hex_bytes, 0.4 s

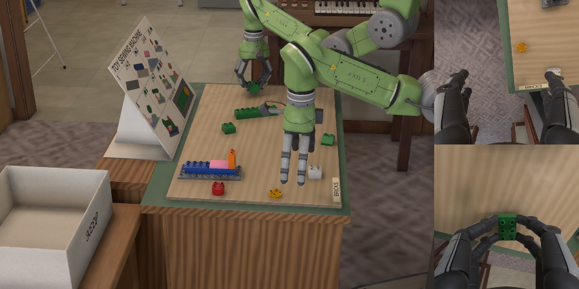R 97 844 1953, 0 100 0, -98 0 -21, 26, tips 19 -19 146, 18 22 146, -18 21 146, -18 -20 146. L 166 756 1303, 0 100 0, 26 0 96, 126, tips 18 74 147, 18 -74 147, -18 -74 147, -18 74 147. Base. Camera 891, -1 48 88, 100 2 0

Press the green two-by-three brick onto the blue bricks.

B87A387127FD7F95C0EAE7F48068008007F17F680080080080080D7F37FF7FC801800800800000800800800800800800800800800800800800800800800
